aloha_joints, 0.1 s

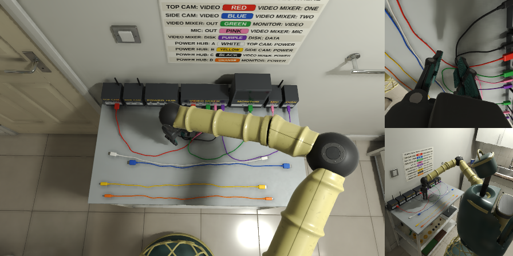R joints 112 31 60 108 -77 -68 23, 700 -61 91, 1 -1 -100, 73 -69 1, 38. Torso joints 611. Base. Camera 371 -115 1119, 33 -1 -94, -4 -100 0
[1.955, 0.547, 1.052, 1.884, -1.352, -1.191, 0.400, 0.34, 0.611, 0.000, 0.000, 0.000]

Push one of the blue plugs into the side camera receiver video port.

[1.937, 0.470, 1.095, 1.914, -1.363, -1.189, 0.254, 0.34, 0.611, 0.000, 0.000, 0.000]
